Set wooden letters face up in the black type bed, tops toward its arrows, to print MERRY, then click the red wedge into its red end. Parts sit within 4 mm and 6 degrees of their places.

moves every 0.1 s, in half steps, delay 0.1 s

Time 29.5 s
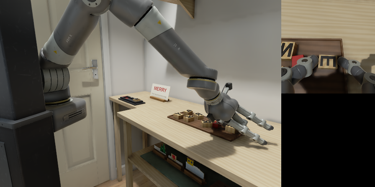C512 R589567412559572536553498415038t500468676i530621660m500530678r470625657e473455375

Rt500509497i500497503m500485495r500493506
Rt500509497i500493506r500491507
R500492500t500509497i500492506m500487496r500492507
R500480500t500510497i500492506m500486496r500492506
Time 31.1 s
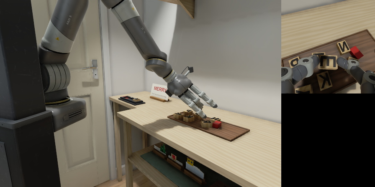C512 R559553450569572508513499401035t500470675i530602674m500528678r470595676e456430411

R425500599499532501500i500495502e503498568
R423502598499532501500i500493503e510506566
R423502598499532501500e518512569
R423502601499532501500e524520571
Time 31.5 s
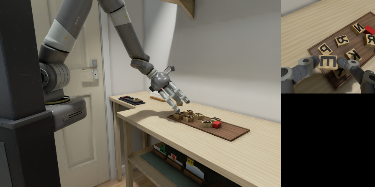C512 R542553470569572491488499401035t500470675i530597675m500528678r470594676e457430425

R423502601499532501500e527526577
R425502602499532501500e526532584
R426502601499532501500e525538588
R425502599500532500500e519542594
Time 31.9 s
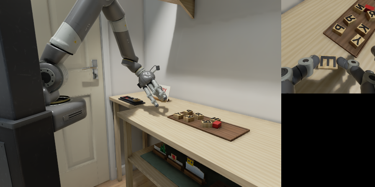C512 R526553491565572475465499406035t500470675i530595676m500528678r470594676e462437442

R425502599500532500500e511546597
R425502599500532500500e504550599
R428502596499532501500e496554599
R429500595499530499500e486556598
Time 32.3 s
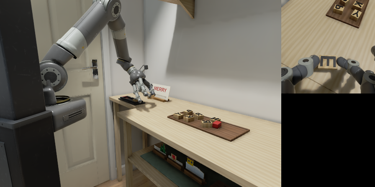C512 R509553513556572460443499418035t500470675i530595676m500528678r470594676e463447464

R426504598499530499500e477562599
R429508595500530500500e471566596
R436516585500528500500e468566588
R445520572500524500500e469564575
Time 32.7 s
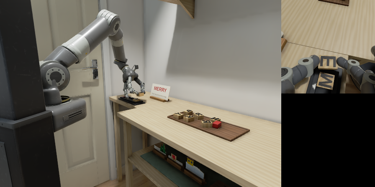C512 R493554533545572447425498434035t500470675i530595676m500528678r470594676e457461485

R461520551500516500500
R479516529501508499500
R492508512501504499500
R497504503
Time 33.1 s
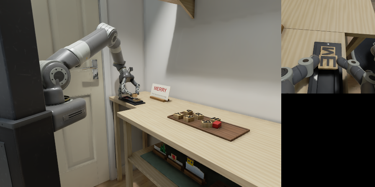C512 R485558543539572442418498443035t500470675i530595676m500528678r470594676e453469493

hold
hold
hold
hold
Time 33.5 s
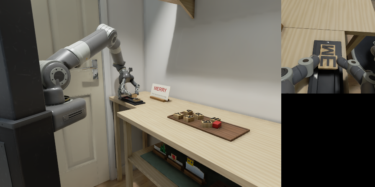C512 R485559543539572442418498443035t500470675i530595676m500528678r470594676e454469493

R501502499
R503504500
R503510500
R500514500
R500516500
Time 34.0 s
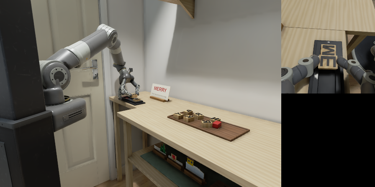C512 R485560543539572442418498443035t500470675i530595676m500528678r470594676e454470493

R500518500
R500518500
R501516499
R503510497
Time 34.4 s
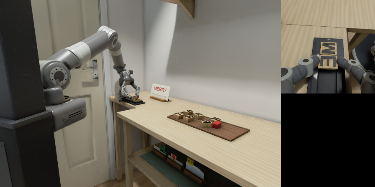C512 R485564543539572442418498443035t500470675i530595676m500528678r470594676e455472494

R504506493t500510497i500499501m500485496
Rt500509498m500486497
R503500497t500508498m500488497
R501500499m500488497
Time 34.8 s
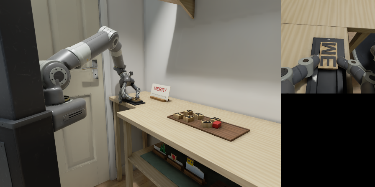C512 R486565542539572443418498443035t500470675i530595676m500528678r470594676e455472493

Rt500506498m500490497
Rt500506499m500491498
Rt500505499
Rt500504499m500494498
Rt500502500m500498500
Rt500499500m500501500
Rt500498500m500502500
Rt500497500m500503500
Rt500497500m500503500
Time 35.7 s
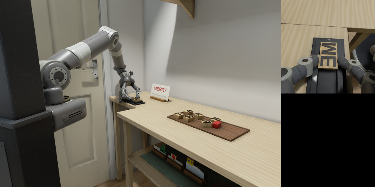C512 R486565542539572442418498443039t500468676i530594677m500530678r470594676e455472493

Rm500503500
Rm500503500
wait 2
R500498500t500498500i500506497m500504500r500506497
R500492500t500497500i500517491m500502500r500516491
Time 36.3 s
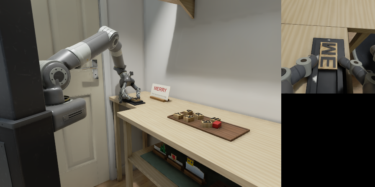C512 R486565542539572442418498443046t500465676i530595677m500534678r470595676e455472493

R501482499i500520488r500517491
R501468499500502500500i500519487r500516490
R504456496501506501500i500514490r500513491e501480487
R514456485504516504500i500510492r500512491e513480480
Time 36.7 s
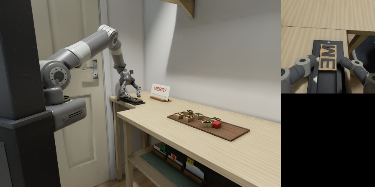C512 R486560542538572442417498444050t500463676i530616664m500536678r470613666e455468492

R524464471507528504500i500506495r500509493e526484472
R539476457512542505500
R547488446513554507500i500505496
R551496438516558506500r500501499
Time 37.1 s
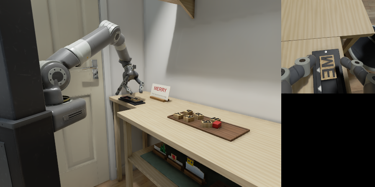C512 R492553534521577440406499466050t500463676i530621660m500536678r470623658e463465483

R553498437517560505500i500503497r500501499
R553496434517562502500
R551498436517562499500e559488415
R550500434515562498500e554488411
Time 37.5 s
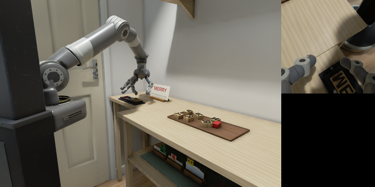C512 R503553521493585448401498511050t500463676i530624657m500536678r470624657e476462467

R551498433515562498500
R551498433511560497500
R548498433510560495500
R547500434508560497500
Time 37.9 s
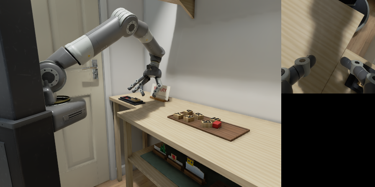C512 R513553506474590464417498555050t500463676i530625657m500536678r470625657e484459448

R548498433507560495500
R547500434504560496500e515492427
R547498434501562499500
R548500433501560501500
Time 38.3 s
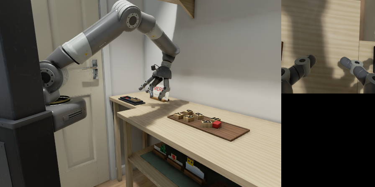C512 R523553492465592483451498587050t500463676i530625657m500536678r470625657e487457433

R547500434501560501500
R545500433500560503500
R545500433502560504500
R547500434502560507500
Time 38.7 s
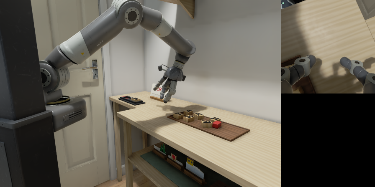C512 R534553478459591501495497600050t500463676i530625657m500536678r470625657e488456420

R545500433502560510500
R545502433503560511500e507514439
R545502433506560511500e504514436
R547500432509558511500e500514438
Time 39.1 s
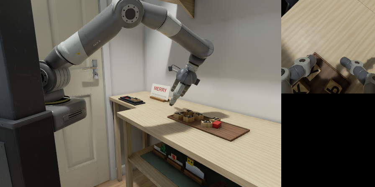C512 R544553464458588522541497591050t500463676i530625657m500536678r470625657e489459408

R543500433510558512500e496514436
R541502432510560512500
R542502430513560512500
R543502433517560511500
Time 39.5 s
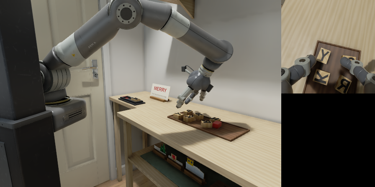C512 R554553449466582546577497563050t500463676i530625657m500536678r470625657e488462394

R541504432520560508500
R538504432521560506500
R537504436523560505500
R534508442523554502500e470496450
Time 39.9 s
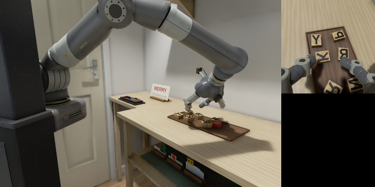C512 R563554435487571569598496521050t500463676i530625657m500536678r470625657e482463380

R528512452518546501500e478490474
R520512467513532498500e485488489
R512508481508520497500e491492495
R505506491e496494502
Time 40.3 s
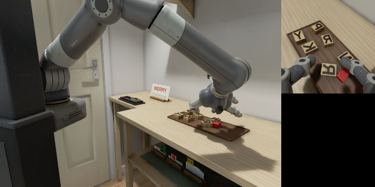C512 R570556426509562578600496491050t500463676i530625657m500536678r470625657e479461376

Re500494508
hold
R497500503500500500500
R499500501
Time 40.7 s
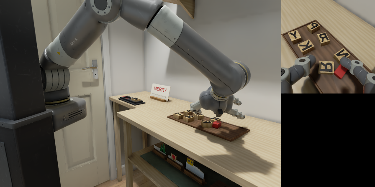C512 R570556425512561578599496489050t500463676i530625657m500536678r470625657e479461377

hold
Rt500501500
R499502501t500504499i500499501m500495499r500499501
R499506501t500502500i500501500m500498500r500501500e503498511
R496514502t500504499i500499501m500495499r500499501e505498515
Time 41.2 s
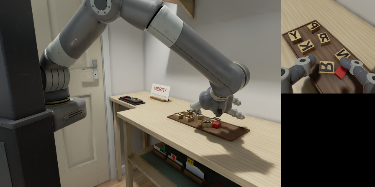C512 R570557425512561578599496488046t500465676i530625657m500533678r470625657e479461378

R494518503t500499500i500500499m500500501r500500499e506500511
R496522502t500499500m500501500
R496526502i500503497r500503497
R497526500m500501500
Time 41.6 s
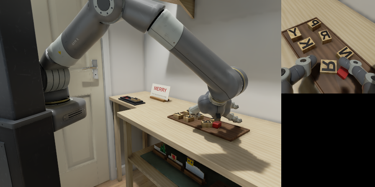C512 R569562426512561578599496489046t500465676i530620661m500533678r470620661e481462379

R499520499500502500500
R500512500
R500508500t500495500i500505496m500505500r500505496
R507504498t500494500
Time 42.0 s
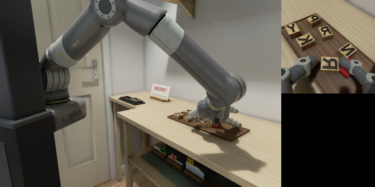C512 R569565426512561578599496488048t500464676i530622659m500534678r470623659e482464378

R515502498i500503498m500505500r500502498
R518500498
R515500498t500504500m500497500
R506502500t500503500i500498501m500496500r500499501
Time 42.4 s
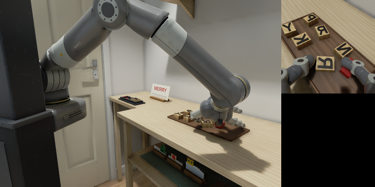C512 R572565425512561578599496488055t500460675i530625657m500538678r470625657e484466378

R493502502t500506499i500497503m500490498r500494505
R487506502t500510498i500493506m500484496r500493506
R487510502t500511498i500492506m500484496r500493506
R493510502t500499501i500504496m500505502r500504496
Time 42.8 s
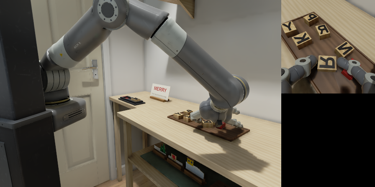C512 R570566426512561578599496488035t500468674i530617663m500526675r470619662e483465378

R497508500m500509503
Rt500495502m500509503
Rt500498501i500504497m500508502
R500504500
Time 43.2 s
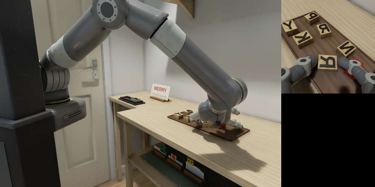C512 R570567426513561578599495488046t500464676i530624657m500533678r470624657e483465378

hold
Rm500504501
hold
R500506500
Rt500505500m500497500
R500508497t500506500m500495500
Rm500494500
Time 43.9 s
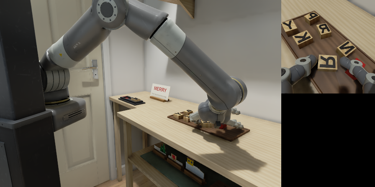C512 R570567426513561578599495488046t500466676i530625657m500534679r470624657e483465378

Rm500494500
Rt500503499i500499501m500495499r500499501
Rt500507498i500496503m500490497r500497503
R500504500t500510497i500492507m500487496r500494505
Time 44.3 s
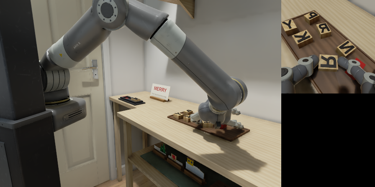C512 R570567425513561578599495488038t500469676i530624657m500530678r470624657e483466378

R499496499t500508498i500492506m500488497r500492506
R497484500t500509497i500492506m500487496r500492506
R497462503499498501500t500509498i500492506r500492506
R495446509t500506499i500492505m500492498r500492505
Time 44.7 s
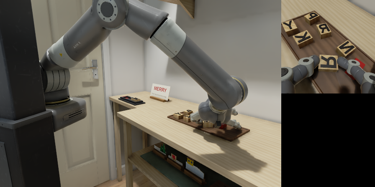C512 R570565425512561578599495488035t500471675i530615665m500529678r470616664e482463379

R481446526500496500500t500505499i500492505m500493498r500492505
R467456548501492501500i500493505r500492505
R451472571501486501500i500493504
R437488592500482500500i500495503r500495503
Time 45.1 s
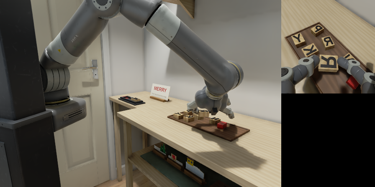C512 R565555433509562578600496492036t500470676i530606671m500529678r470606670e478454383

R429496601500482500500i500499500r500495503
R425498602500482500500i500499500r500495503
R425498602500482500500m500492498
R426500604500480500500t500507498i500496502m500490497r500496502
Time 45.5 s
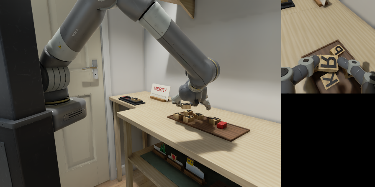C512 R549554455498562579600495506036t500470676i530602673m500529678r470601673e474447391

R426500604501480501500t500505499i500496502m500493499r500498501e496486531
R426500604501482501500i500497501e496488531
R426498604500482500500i500499500m500492498e497486535
R425498605500482500500t500506498i500499500m500490497r500499501
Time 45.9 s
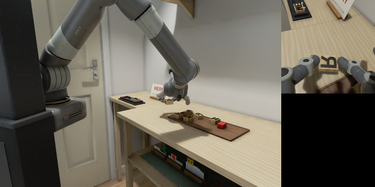C512 R532554478487561578598495520036t500471676i530598675m500530678r470598674e474444399

R426500604500482500500t500505499m500491498
R426498604500482500500m500492498
R425498605500482500500t500506498i500499501m500490497r500499500
R426498604500482500500m500492498
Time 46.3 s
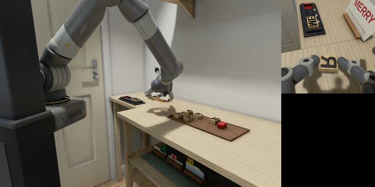C512 R515554501476561575594495533036t500471676i530597675m500529678r470598675e474443409

R425500602500482500500i500501500
R425500605500482500500i500499500m500490497
R425502605500482500500t500505499m500492498
R428506602500482500500t500506498m500490497r500499501
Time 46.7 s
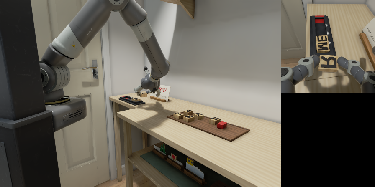C512 R499554525466562571588496546036t500471676i530597675m500529678r470597675e477444422

R434514592500484500500t500507498i500499501m500489497
R444518579501488499500t500509498m500487497r500498501
R460518555501492499500t500510497m500485496
R477514533501496499500t500511497m500484495
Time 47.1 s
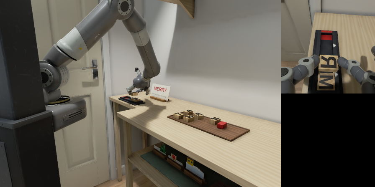C512 R485557544458562566582496556035t500471676i530596676m500529678r470595676e480449434

R491510513500498500500i500499500
Rt500507498m500489497r500499500
Rt500504499m500493498r500501500
Ri500503499r500503499
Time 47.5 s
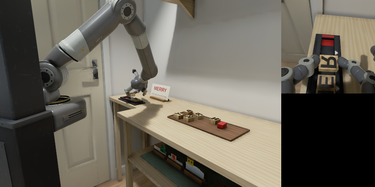C512 R483559546457562566582496558036t500471676i530594676m500530678r470595676e481450435

Ri500504498r500504498
Ri500504498r500503498
R500500500
hold
hold
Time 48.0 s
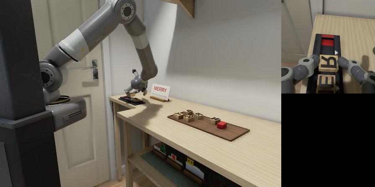C512 R483559546457562566582496558036t500471676i530599674m500530678r470599674e481450435

R497502500
R497504500
R497510500
R497516500500502500500
R500518500
